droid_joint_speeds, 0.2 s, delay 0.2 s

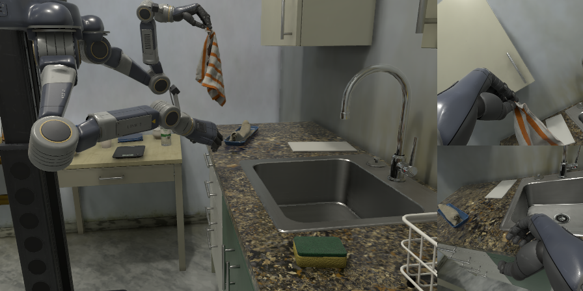R joints 76 51 -104 109 61 -33 49, 462 -84 1032, 0 77 -64, 100 0 0, 42, tips 15 18 124, 21 75 125, 4 76 125, -13 76 122, -28 77 109. L joints 34 66 -23 124 32 -94 28, 505 197 1392, 70 -14 -70, -71 0 -71, 0, tips 13 -47 123, 22 -54 127, 3 -47 125, -13 -47 122, -28 -49 109. Torso joints 698. Base. Camera 392 -1217 1334, 10 96 -27, 99 -11 -1

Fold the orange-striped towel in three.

[-0.01, -0.01, 0.00, 0.01, -0.03, -0.01, 0.02, 0.56, 0.000, 0.000, 0.000, 0.000, 0.000, 0.000, 0.000, 0.000, 0.000, 0.000, 0.000, 0.000, 0.000, 0.000, 0.000, 0.01, -0.01, 0.01, 0.00, 0.01, 0.00, -0.01, 1.00, 0.000, 0.000, 0.000, 0.000, 0.000, 0.000, 0.000, 0.000, 0.000, 0.000, 0.000, 0.000, 0.000, 0.000, 0.000, 0.000, -0.021, -0.041, 0.03]
